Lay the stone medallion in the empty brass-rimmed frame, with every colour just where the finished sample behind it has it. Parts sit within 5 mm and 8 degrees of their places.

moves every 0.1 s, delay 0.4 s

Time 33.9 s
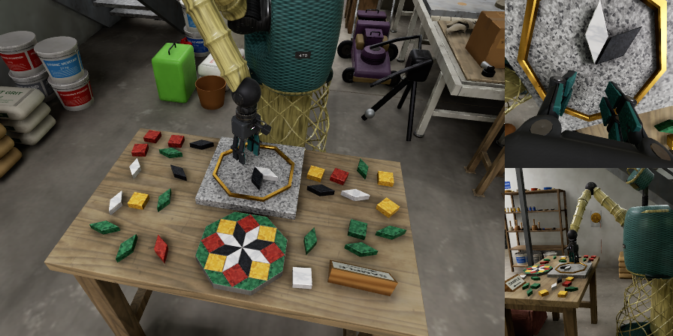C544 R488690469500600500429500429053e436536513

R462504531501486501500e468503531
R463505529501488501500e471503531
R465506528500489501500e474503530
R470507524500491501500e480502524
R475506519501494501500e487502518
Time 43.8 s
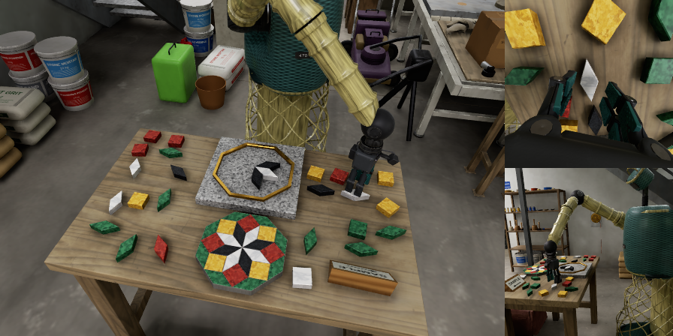C544 R580696438499600500443500418053e503558484

R501509500500498500500
R502513499
R501514499500499500500
R500511500
R500508500
R501505500
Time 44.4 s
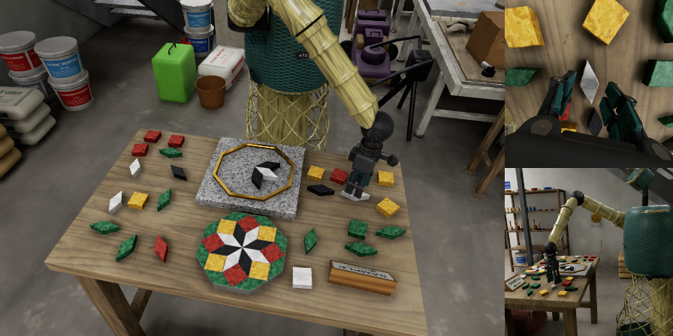C544 R580699438499600500444500417053e503560484

hold
R500500500
R500500501500500500471
hold
R500500500
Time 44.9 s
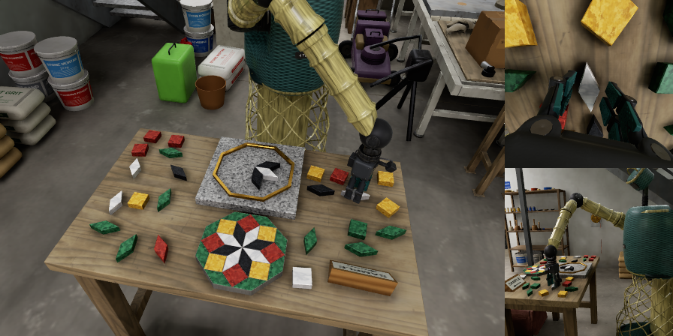C544 R580704438499600500445500417053e505564482

hold
hold
hold
R500489500e499492504
R498478501500499500500e494485507
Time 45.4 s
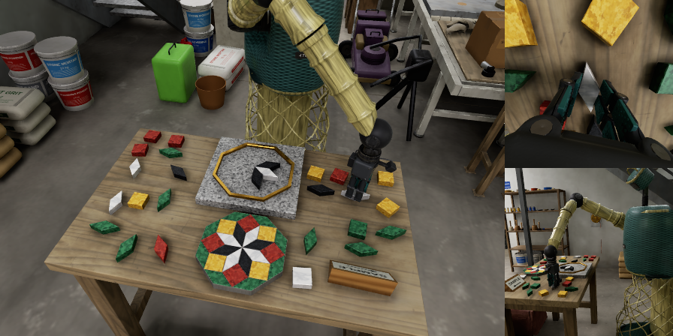C544 R580704438499600500445500417034e505564482

R489470506500496500500e482479509
R476468511500493500500e471475511
R464474515500488500500e461476511
R458482518501483500500e455482510
R457489519501482500500e455488508
R459493518501482501500e458491508
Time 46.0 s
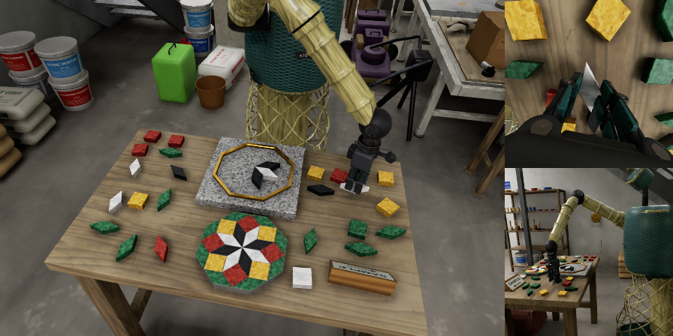C544 R577695440499600500448499415034e501558484

R462495517501481501500e461494507
R464497516501481500500e462496507
R464498515501481500500e462497508
R464499516501482501500e462500509
R465499516500482501500e462500510
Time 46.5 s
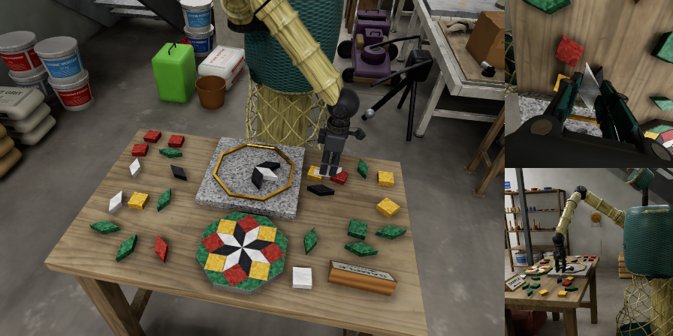C544 R554687449500600499477499403034e478548490

R465499516500481500500e462500511
R464500516501481500500
R463501517501482501500
R461502517500482501500
R461502517500482500500
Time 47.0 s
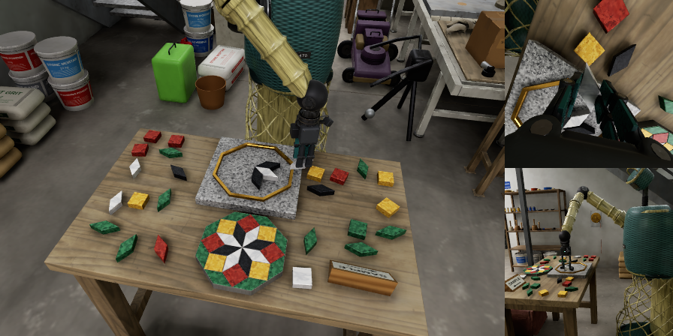C544 R534686458500600499514499401034e457546495

R463502517500485500500
R467503515500489501500
R476503510501492501500e481501512
R486502506501495501500e489501507
R493501503e494501503
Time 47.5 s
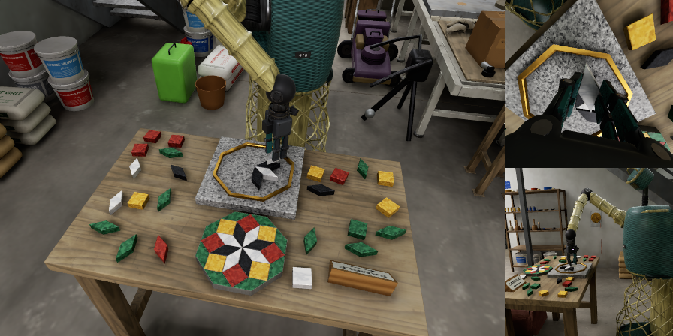C544 R513687467500600499547499412034e434548503

Re499500501
R501499501500500500500
hold
R501499500
hold
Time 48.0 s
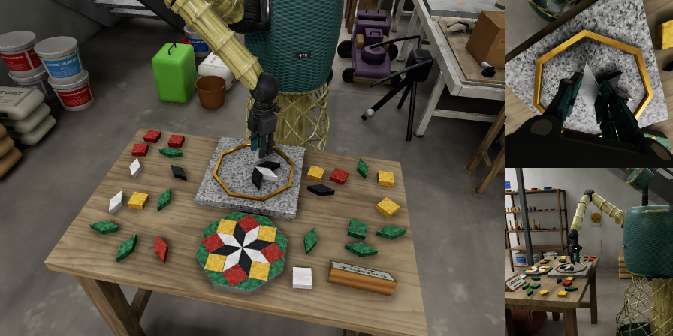C544 R503688471500600500556500417034e423550509

R500500500
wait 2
R500503501
R500506501500499500500
R500508500
R500508500
R501507499
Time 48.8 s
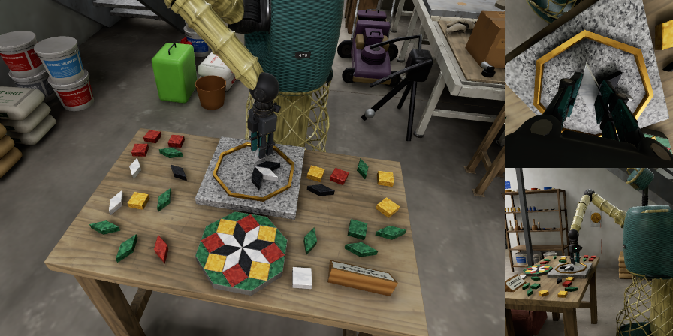C544 R503688471500600500556500417034e423550509

R502506498
R502505499
R501505500
R500503500
R500501500500500500510
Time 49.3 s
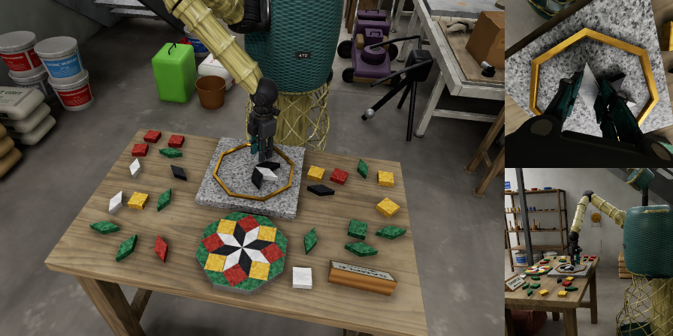C544 R503692471500600500557500418034e424552506

R500500500500500500506
hold
hold
hold
hold
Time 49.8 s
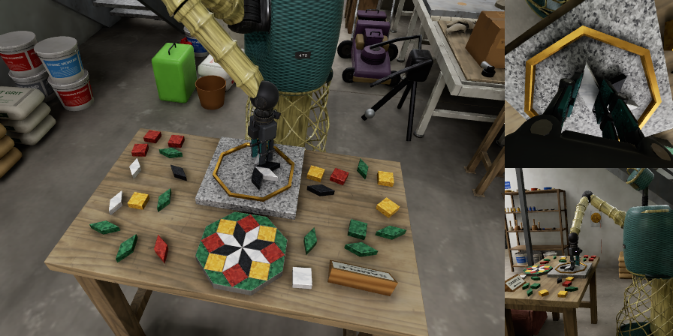C544 R504695470500600500557500418035e425553505

R505494497500501500500
R512488493500503500500
R524489487500505500500
R535493481500508500509
R542497477500511500500e541498479
R544500475500512500500
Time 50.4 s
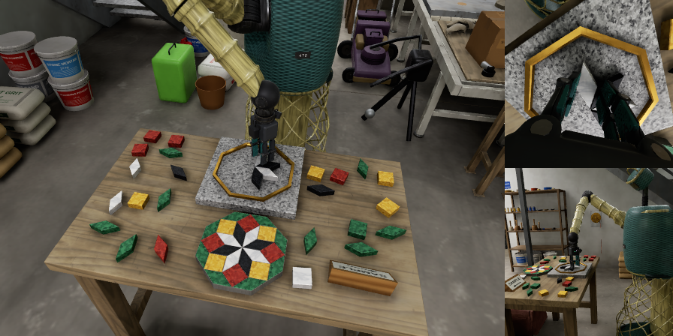C544 R505693469500600500555500417040e425553505

R545502475499513500500
R544504475499514500500
R543506476499513500500
R541507477500511499500e540510483
R535508480499509499500e534510486
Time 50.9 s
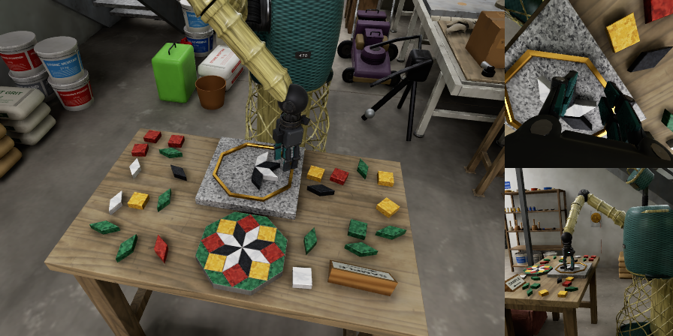C544 R526691458499600500539501408049e443552496

R528508484499507499500e527510489
R520506489499504499500e519508492
R513504493499502500500
R506502496
hold
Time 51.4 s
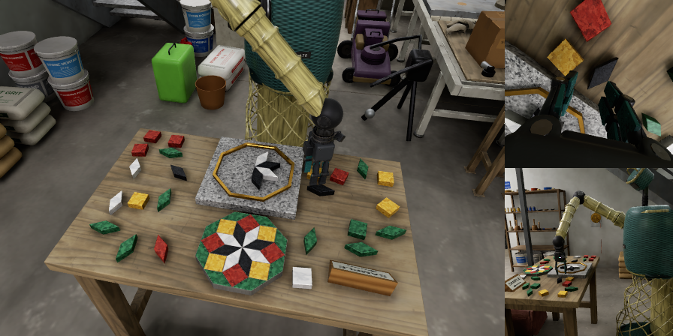C544 R547694446499600500519500402049e465557486

hold
hold
hold
R500505500
R500509500500501500500
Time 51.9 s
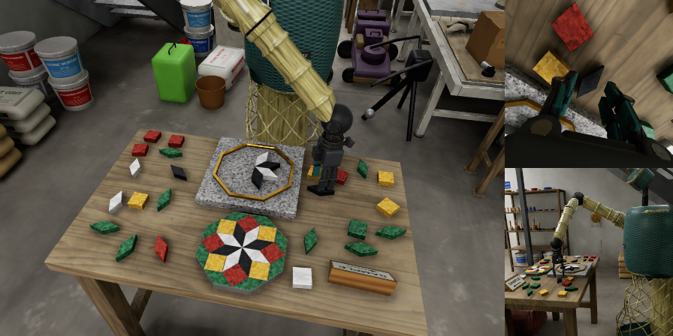C544 R552696443499600500516500401049e472559483

R501513500
R501514500
R501512501
R500508501
R500505500
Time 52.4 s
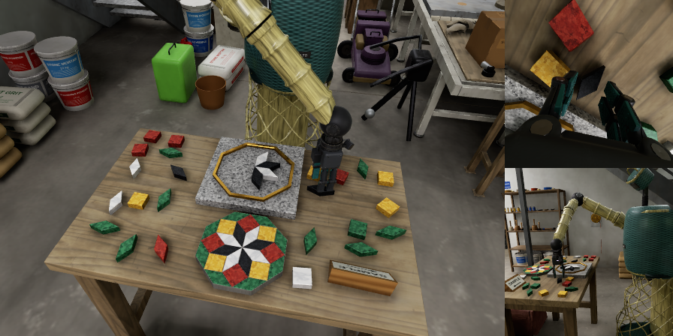C544 R552699443499600500515500401049e472560483

hold
hold
R500500500500500500475
hold
hold
